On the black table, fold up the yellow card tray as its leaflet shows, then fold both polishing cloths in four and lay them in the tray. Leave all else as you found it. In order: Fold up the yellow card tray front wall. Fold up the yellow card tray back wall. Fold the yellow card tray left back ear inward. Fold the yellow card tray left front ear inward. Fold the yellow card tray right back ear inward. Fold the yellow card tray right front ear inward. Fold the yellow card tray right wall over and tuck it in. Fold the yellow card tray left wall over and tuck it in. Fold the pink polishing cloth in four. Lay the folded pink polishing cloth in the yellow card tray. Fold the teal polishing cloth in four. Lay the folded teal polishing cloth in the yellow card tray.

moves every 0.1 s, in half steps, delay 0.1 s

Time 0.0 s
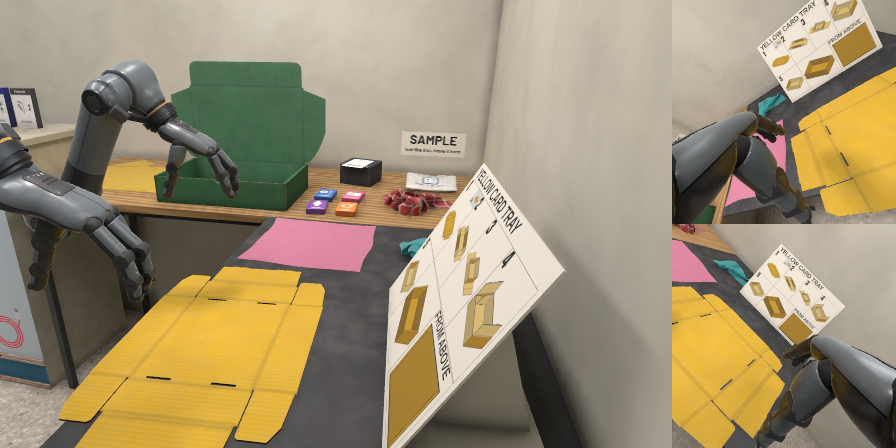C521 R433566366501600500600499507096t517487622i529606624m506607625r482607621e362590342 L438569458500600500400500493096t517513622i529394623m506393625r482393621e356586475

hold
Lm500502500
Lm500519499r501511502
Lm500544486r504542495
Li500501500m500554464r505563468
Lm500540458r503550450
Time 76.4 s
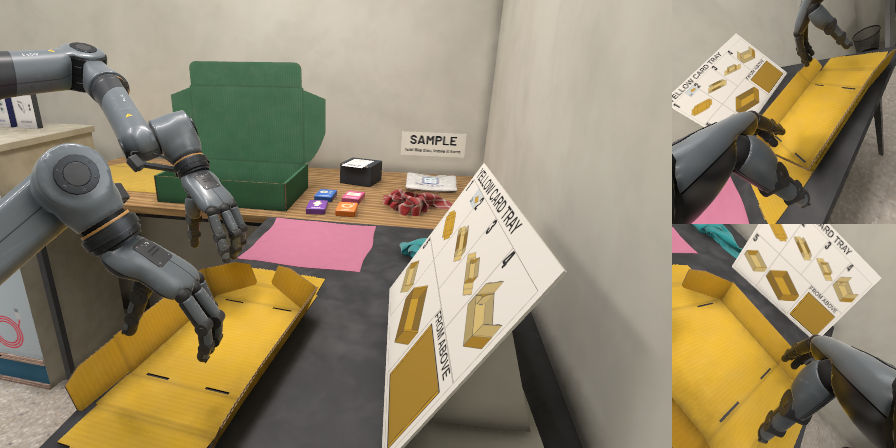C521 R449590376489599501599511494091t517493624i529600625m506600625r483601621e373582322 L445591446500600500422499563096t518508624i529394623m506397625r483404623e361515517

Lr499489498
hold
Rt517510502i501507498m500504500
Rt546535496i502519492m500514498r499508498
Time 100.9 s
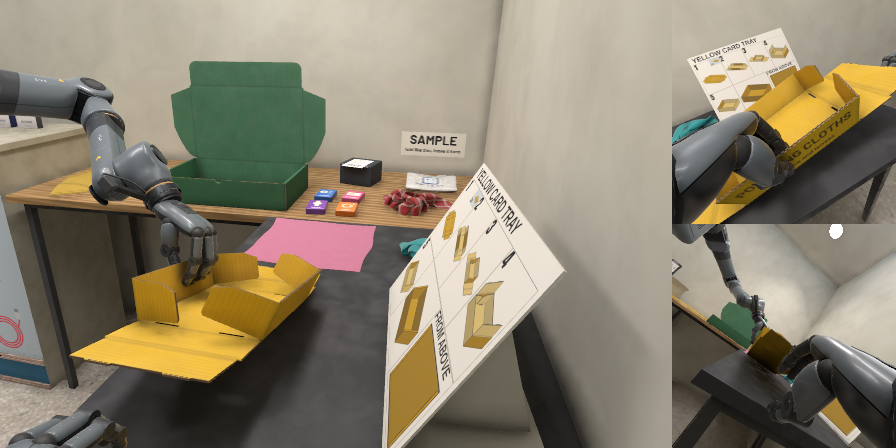C521 R439604336518564574515423563043t517517624i526576625m506577624r485577621e349590318 L439597424499594465404509527000t517461623i524447624m506448623r487449620e361534516

R508498535
R511498549
R514500554
R514500554
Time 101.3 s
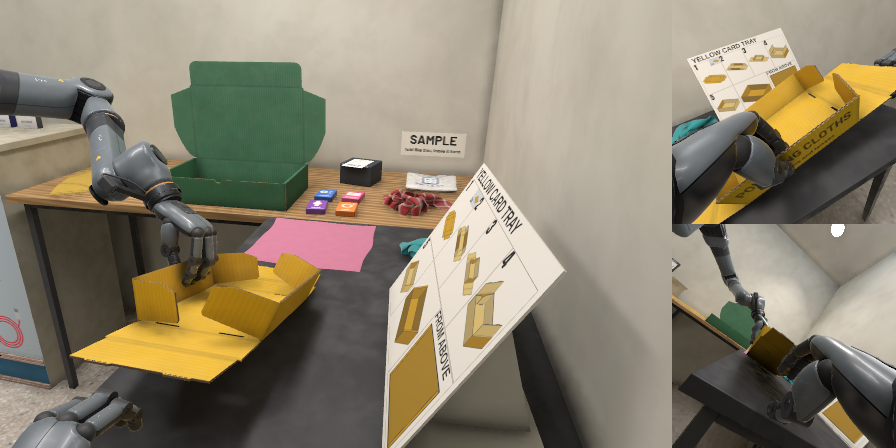C521 R441604345518564574515424563043t517517624i526576625m506577624r485577621e349591322 L439597424499594465404509527000t517461623i524447624m506448623r487449620e361534516

R511498551e500504513
R509500540e497500501 L501502498502500501500
R505500526e498498495 L500506496504500500500
R503500514e500500496 L497512490510500497500
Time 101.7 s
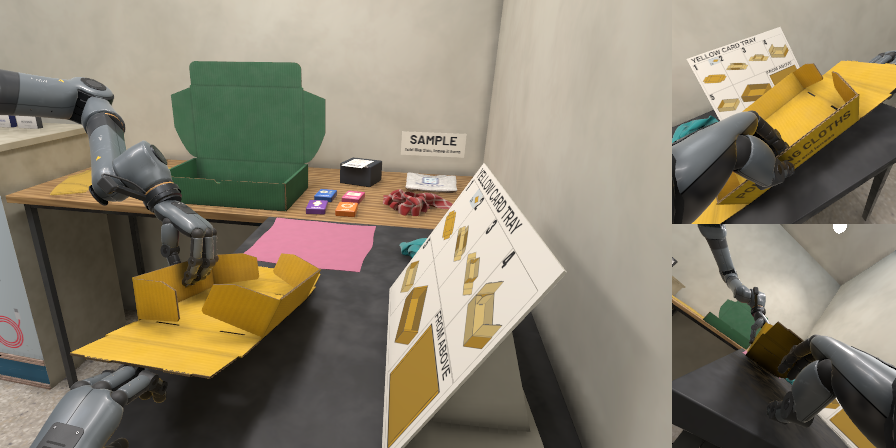C521 R443604354518564574515423563043t517517624i526576625m506577624r485577621e349592323 L439597424499594467404508527000t517461623i524447624m506448623r487449620e361534516

R502500507 L496516488514500497500
R500500504 L496518488516500497500
R500498504 L498518489517500496500
R501496503 L498522489518500496500
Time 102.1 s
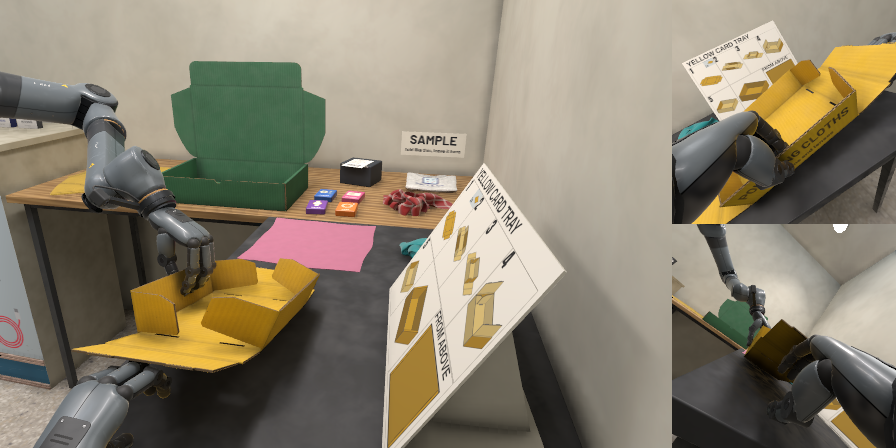C521 R444604355518564574515423562043t517517624i526576625m506576624r485577621e349592323 L438601422502597478404508528000t517461623i524447624m506448623r487449620e364538513

R501496503 L496522488518500496500
R501496503 L497522490518500496500
R500496504m500502501 L496522492516500497500
L496520492514500497500
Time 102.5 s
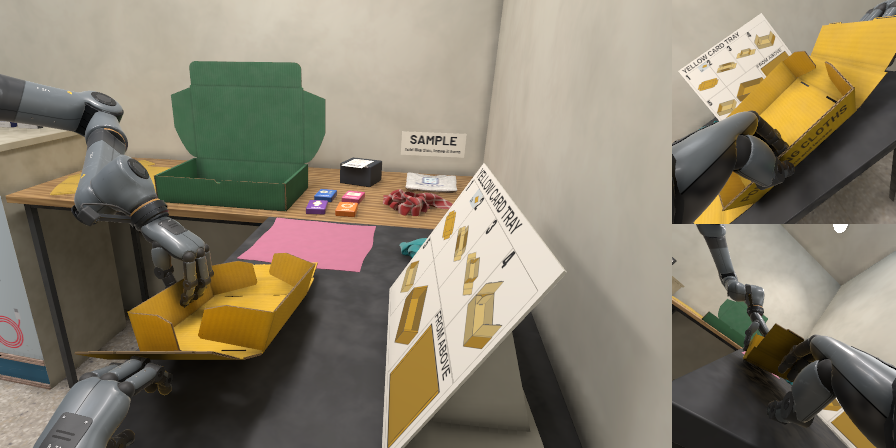C521 R444603356518564574515423562043t517517624i526577625m506576625r485577621e349592323 L438605420505599490404507528000t517461623i524447624m506448623r487450620e368542510

R501498503m500502500 L498518495511500498500
R501498503 L499518497509500499500
L500520500506500500500
R500498504 L499516502
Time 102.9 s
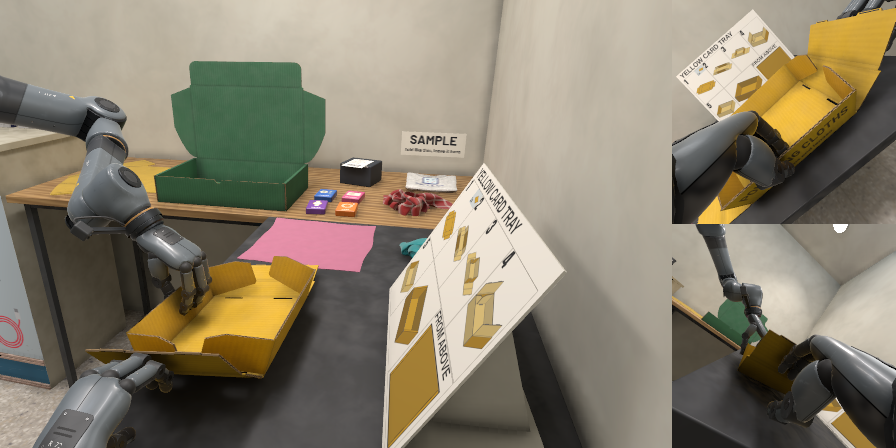C521 R444603356518564575515423562043t517517624i526576625m506577625r485577621e349592323 L438608419507600497405507529000t517461623i524447624m506448623r487450620e370544507

L499512502502500501500e505496498
R500500504 Le505496498
R501500503
hold
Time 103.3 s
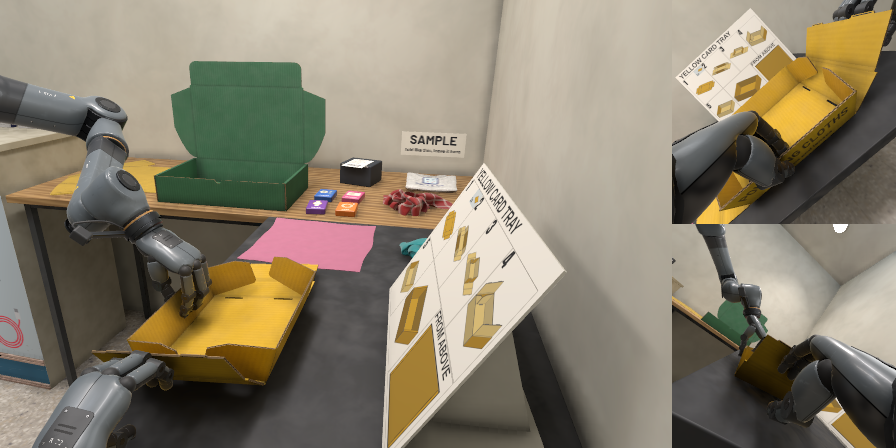C521 R444602357518564575515423562043t517517624i526576625m506577625r485577621e349592323 L438608419507600498405508529000t517461623i524447624m506448623r487450620e371544507

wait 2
Lt502477490i499516493r500501500
R502498505
R505494515
R508492524m500501500
R508490531
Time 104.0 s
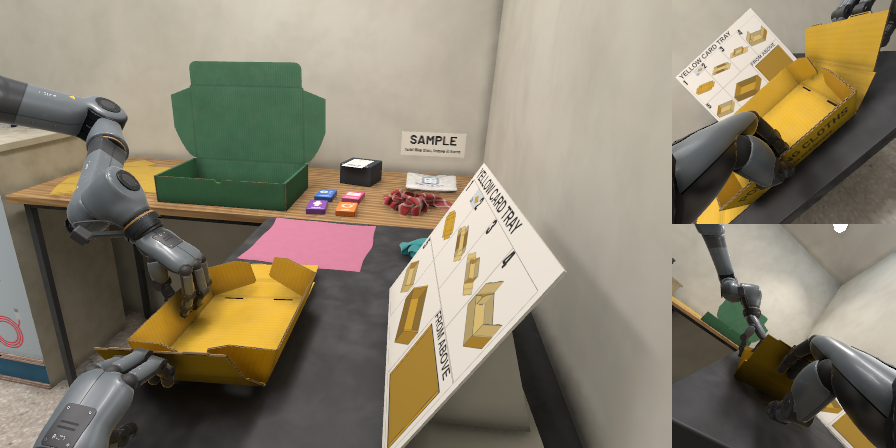C521 R444601358518564574515423562043t517517624i526576625m506577624r485577621e350592324 L438608419507600498405508529000t517461623i524447624m506448623r487450620e371544507

R506490534
R509490533e501496492
R510492531e502494484
R508494529
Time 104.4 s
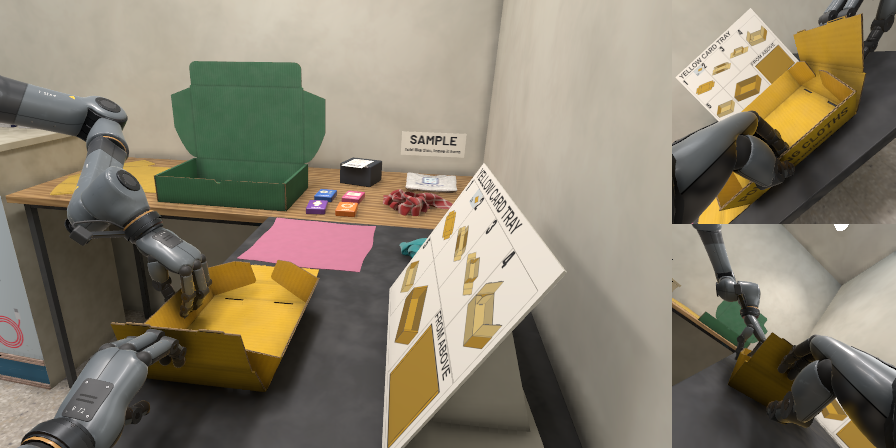C521 R446599365518564574515423562043t517517624i526577625m506577624r485577621e350592324 L438608419507600498405508529000t517461623i524447624m506448623r487450620e371543507

R504496523
hold
hold
R502502501m500501501
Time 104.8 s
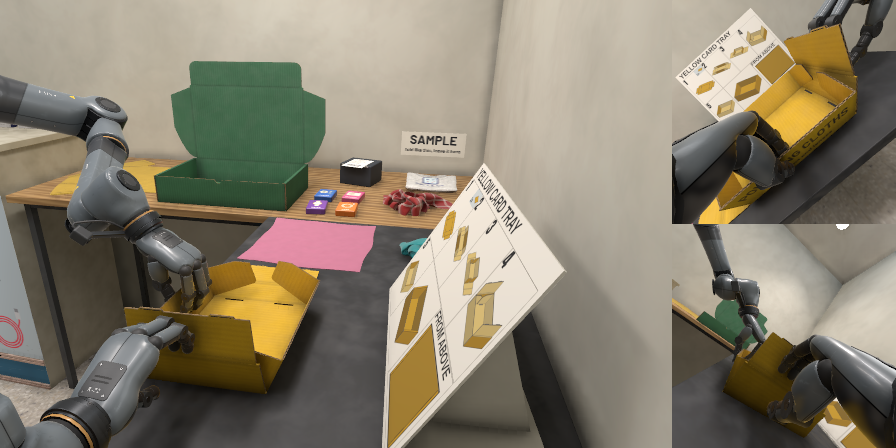C521 R447598369518564575515423562043t517517624i526577625m506577624r485577621e350592324 L438608419507600498405508529000t517461623i524447624m506448623r487450620e371543507

hold
R500500504
R496498516498496499500
R493498525498494499500
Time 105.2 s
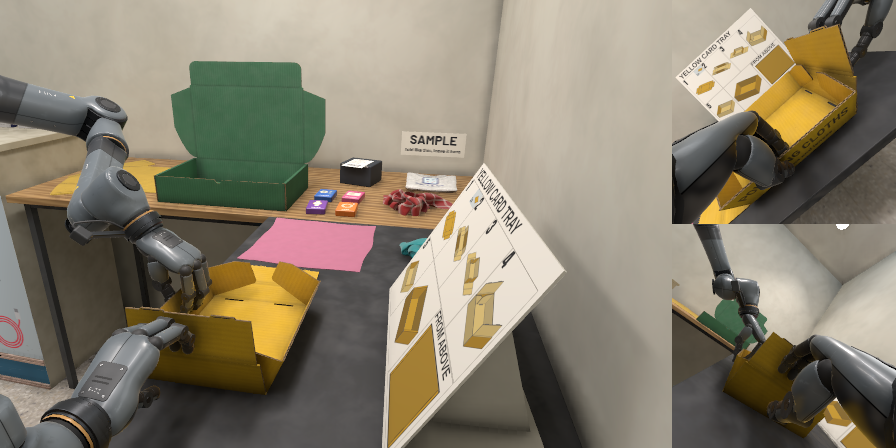C521 R447598369518564575515423562043t517517624i526577625m506577625r485577621e350592325 L438608419507600498405508529000t517461623i524447624m506448623r487450620e371543507

R498496527500494500500
R503496525500494500500
R506496524500494500500m500500499
R506498524499496502500
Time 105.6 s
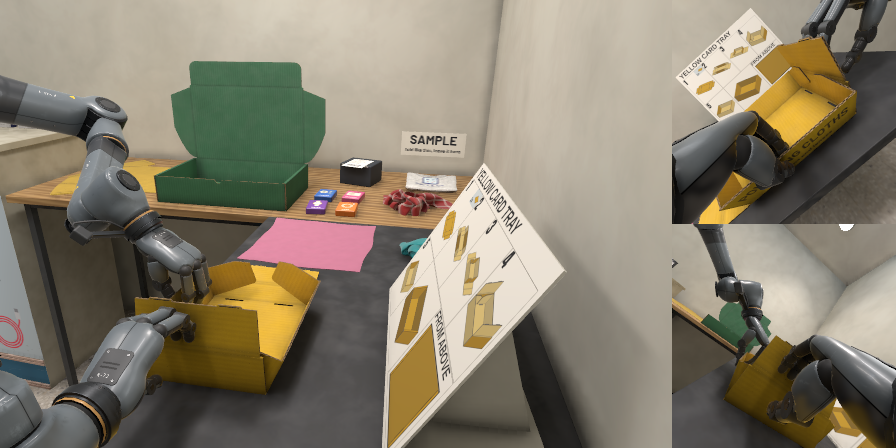C521 R446597375515564575512423563043t517517624i526576625m506577625r485577621e352592326 L438608419507600498405508529000t517461623i524447624m506448623r487450620e371543507

R506500524i500502500
R504500523i500503500
R503500514i500504500
Ri500505501
